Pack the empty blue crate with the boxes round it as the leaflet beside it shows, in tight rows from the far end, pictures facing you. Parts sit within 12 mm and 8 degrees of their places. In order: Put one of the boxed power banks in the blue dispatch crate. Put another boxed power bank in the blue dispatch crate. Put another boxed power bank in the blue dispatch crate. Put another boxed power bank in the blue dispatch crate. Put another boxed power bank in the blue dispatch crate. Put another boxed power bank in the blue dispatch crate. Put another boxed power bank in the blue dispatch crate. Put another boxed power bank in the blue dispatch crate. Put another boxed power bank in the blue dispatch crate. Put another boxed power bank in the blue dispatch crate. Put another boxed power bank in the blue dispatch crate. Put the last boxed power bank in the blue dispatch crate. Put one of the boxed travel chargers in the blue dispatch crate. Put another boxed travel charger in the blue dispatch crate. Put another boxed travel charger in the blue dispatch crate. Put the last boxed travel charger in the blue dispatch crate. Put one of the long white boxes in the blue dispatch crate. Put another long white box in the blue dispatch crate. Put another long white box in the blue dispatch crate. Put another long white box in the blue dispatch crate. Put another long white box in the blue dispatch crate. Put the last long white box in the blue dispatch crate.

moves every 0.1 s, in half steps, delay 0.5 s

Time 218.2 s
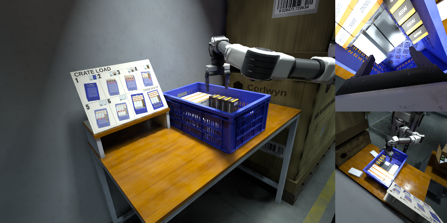C522 R560569483499600499599501514096e567523393

R622502559500564500500
R621508557500558500500
R615522554502554499500
R588560540501544497500
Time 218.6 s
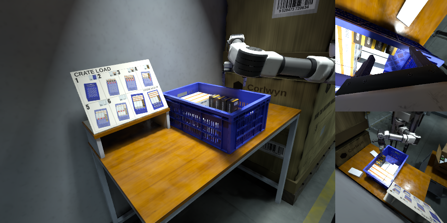C522 R585569495499600499594501466096e565523407

R554598526499534498500
R524624512500520500500
R506628504
R500614500502500499500
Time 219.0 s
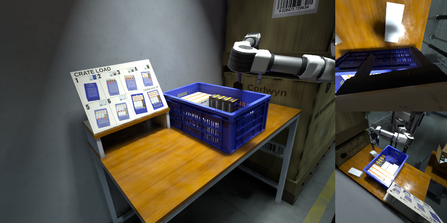C522 R611570507499600500570500429096e567523427

R500590500
R500552500e498534496
R500522500e501520497
hold
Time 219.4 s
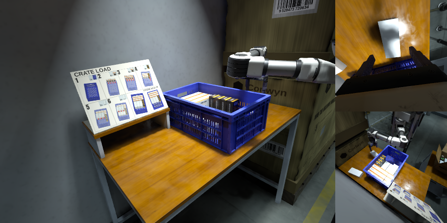C522 R621588512499600499554500416096e569532439

hold
hold
hold
R499522498500510500500
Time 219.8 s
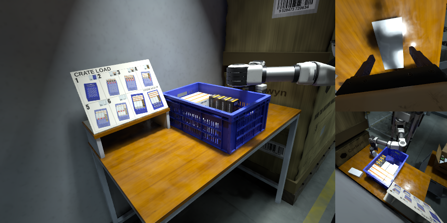C522 R621607512500600500554500416096e568541439

R501544497500518500500
R500556500500514500500
R501550502500506500473
R500534500
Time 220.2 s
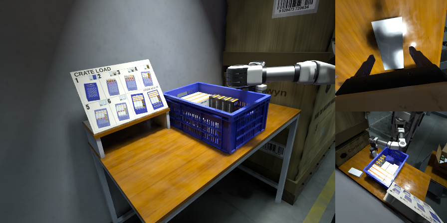C522 R621607512499600500554500416096e568542439

R500516500
hold
hold
hold
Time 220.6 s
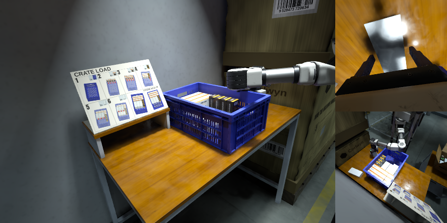C522 R621616512499600500546500411096e569546439

hold
R500500500500500500495
hold
hold
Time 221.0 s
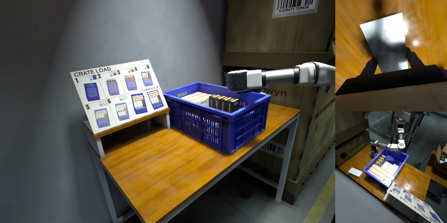C522 R621619512499600500546500411073e569548440

R500474500500498500500
R500444500500496500500
R500408500500486500500
R500384500500474500500
R500370500500464500500e499444498
R497370499500458500500
R488370495500456500500
R477374489500454500500
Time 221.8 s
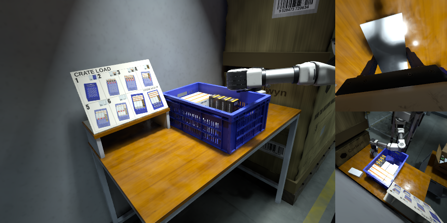C522 R621614512500600500547500412073e568545439

R453386479500450500500
R427404468498448501500
R402434458498448501500
R388460452500448500500e497458405
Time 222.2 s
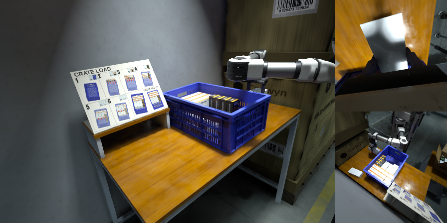C522 R621589512500600500566500425073e568533439

R381482448500446500500e500462399
R379492447500446500500e502478407
R379502447500446500500
R379508447500448500500
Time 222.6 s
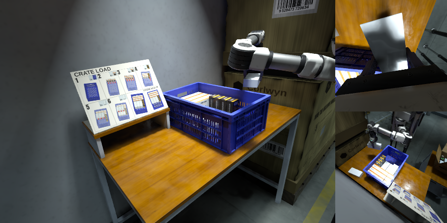C522 R612565508499600500588501453073e568520430

R382522450500448500500
R390542453499450503500
R410572461499452503500
R431598470500456500500
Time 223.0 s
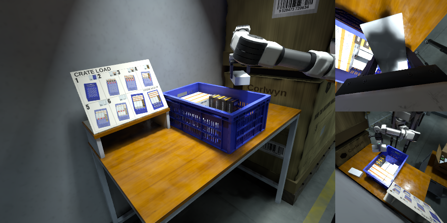C522 R588559498500600500599500490073e567514411

R458618483500458500500
R479624490501462502500
R495610498501472502500
R500586500500482500500
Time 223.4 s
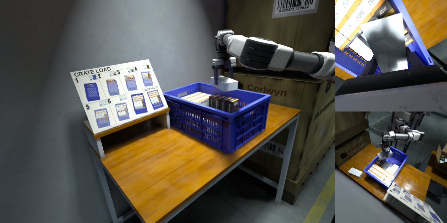C522 R566563488500600500597500523073e567516397

R501550502500490500500
R500520500
R500502500
hold
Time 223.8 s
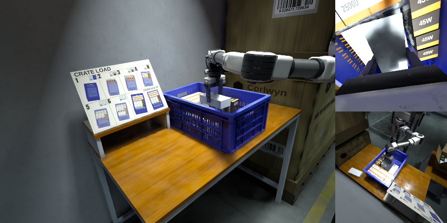C522 R553587482500600500583501555073e566526393

hold
hold
R490510503
R479522506500502500500
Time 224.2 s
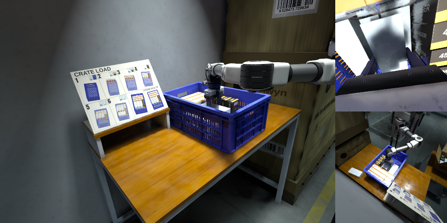C522 R553600483500600500578500563073e566532393

R477526507
R480522506501500502510
R488514504501500502507
hold
hold
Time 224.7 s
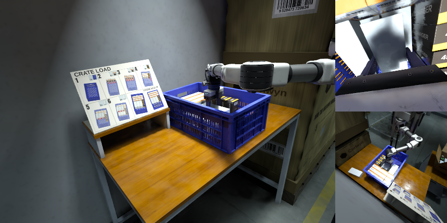C522 R552600483499600500578501562073e565532394

hold
hold
hold
hold
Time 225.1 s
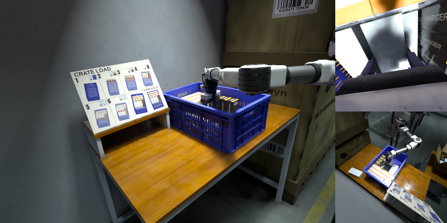C522 R548605484499600500578501562073e565535395

R500486500490500512500e498484514
R500474500481500523500
R497470499480500526500
R489478492483500520500
R479488481490500512500
R469496475
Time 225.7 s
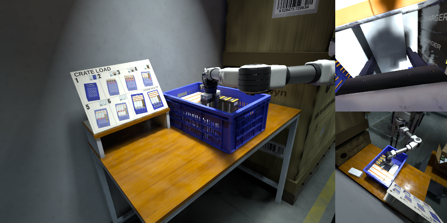C522 R548605484499600500579501562080e565535396

R467500474
R473500478
R484500486
hold
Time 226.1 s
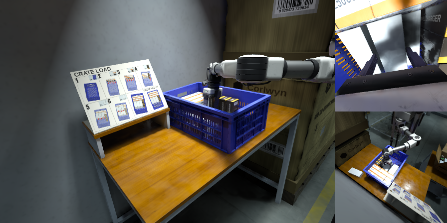C522 R547600483484598488577521561080e565528402

hold
hold
hold
hold
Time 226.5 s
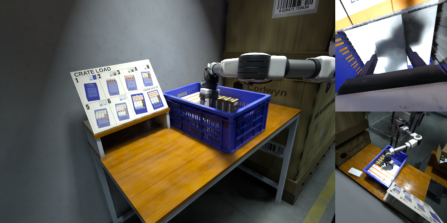C522 R541600479482597486576523560080e565527398

R498502501
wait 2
R500500500
hold
R500496500
R504478503
R507456505
R505430504
R501412502
R497394499
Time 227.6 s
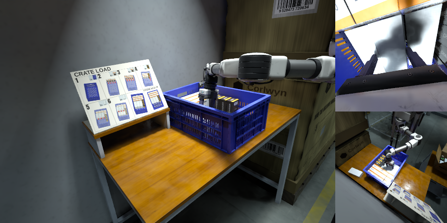C522 R540600478482597486576523560080e565527398

R496388497
R495400496
R498424496
R499456498
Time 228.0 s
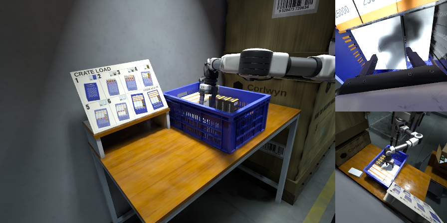C522 R541594479481597486576523560080e566522398

R499480498
hold
hold
hold
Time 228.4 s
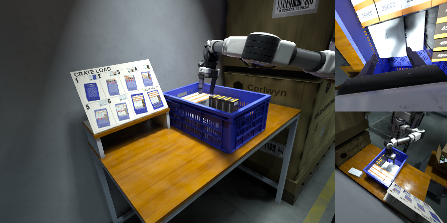C522 R541570478481597486576523560080e569512397

B504500500
B516500500
B532500499
B546500499
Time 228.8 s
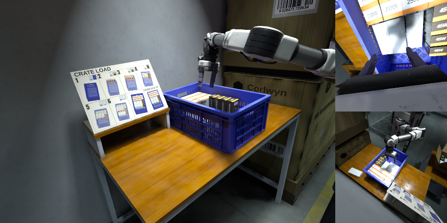C522 R541563478482597486576523560080e570509397

R496506506 B555500498
B558501498
B554501499
B544500499
B529500499
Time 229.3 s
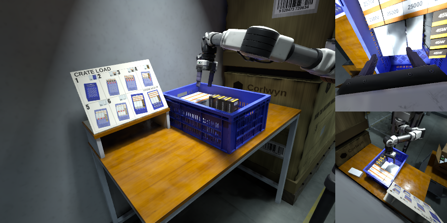C522 R537563482481597487576523560080e566509402

B512500500
hold
hold
hold
